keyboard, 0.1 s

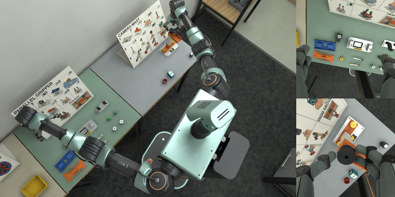R 200 1216 939, 0 100 0, 100 0 -8, 35, tips 0 -27 145, 12 26 146, -12 25 146. L -491 1127 232, 0 100 0, 54 0 84, 126, tips 0 75 145, 12 -74 147, -12 -74 147. Base. Camera 1434, 3 94 33, 100 -3 0

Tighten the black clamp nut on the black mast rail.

R> q12 z2
